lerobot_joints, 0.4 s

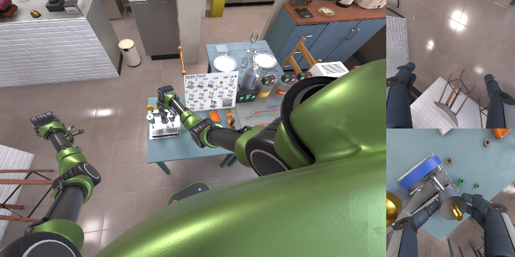R joints -9 30 55 14 -64 145, 641 -128 964, -20 -17 -96, -74 -62 27, 40, tips 0 -29 145, 12 28 147, -12 28 147. L joints 18 36 57 -13 -103 -16, 688 443 1044, 45 16 -88, -89 4 -45, 126, tips 0 75 145, 12 -74 147, -12 -74 147. Torso joints 831. Base. Head -27 63. Camera 92 -26 1816, 40 -20 -89, -45 -89 0
{"right_j1.pos": -8.8, "right_j2.pos": 29.8, "right_j3.pos": 55.4, "right_j4.pos": 13.9, "right_j5.pos": -64.3, "right_j6.pos": 144.9, "right_grip.pos": 32, "right_thumb_x.pos": 0.0, "right_thumb_y.pos": -28.9, "right_thumb_z.pos": 145.0, "right_index_x.pos": 11.5, "right_index_y.pos": 28.3, "right_index_z.pos": 146.5, "right_middle_x.pos": -11.5, "right_middle_y.pos": 28.0, "right_middle_z.pos": 146.7, "left_j1.pos": 17.7, "left_j2.pos": 36.2, "left_j3.pos": 57.2, "left_j4.pos": -12.6, "left_j5.pos": -103.1, "left_j6.pos": -16.2, "left_grip.pos": 100, "left_thumb_x.pos": 0.0, "left_thumb_y.pos": 75.2, "left_thumb_z.pos": 145.4, "left_index_x.pos": 11.5, "left_index_y.pos": -74.1, "left_index_z.pos": 146.5, "left_middle_x.pos": -11.5, "left_middle_y.pos": -74.1, "left_middle_z.pos": 146.5, "t1.pos": 830.8, "forward.pos": 0.0, "left.pos": 0.0, "turn_left.pos": 0.0, "pan.pos": -26.6, "tilt.pos": 63.0}

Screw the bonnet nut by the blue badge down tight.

{"right_j1.pos": -8.9, "right_j2.pos": 30.2, "right_j3.pos": 54.8, "right_j4.pos": 17.0, "right_j5.pos": -67.3, "right_j6.pos": 133.9, "right_grip.pos": 38, "right_thumb_x.pos": 0.0, "right_thumb_y.pos": -33.4, "right_thumb_z.pos": 145.1, "right_index_x.pos": 11.5, "right_index_y.pos": 32.5, "right_index_z.pos": 146.6, "right_middle_x.pos": -11.5, "right_middle_y.pos": 32.3, "right_middle_z.pos": 146.8, "left_j1.pos": 17.7, "left_j2.pos": 36.1, "left_j3.pos": 57.2, "left_j4.pos": -12.6, "left_j5.pos": -103.1, "left_j6.pos": -16.2, "left_grip.pos": 100, "left_thumb_x.pos": 0.0, "left_thumb_y.pos": 75.2, "left_thumb_z.pos": 145.4, "left_index_x.pos": 11.5, "left_index_y.pos": -74.1, "left_index_z.pos": 146.5, "left_middle_x.pos": -11.5, "left_middle_y.pos": -74.1, "left_middle_z.pos": 146.5, "t1.pos": 830.8, "forward.pos": -0.1, "left.pos": 0.2, "turn_left.pos": 0.0, "pan.pos": -26.8, "tilt.pos": 63.0}
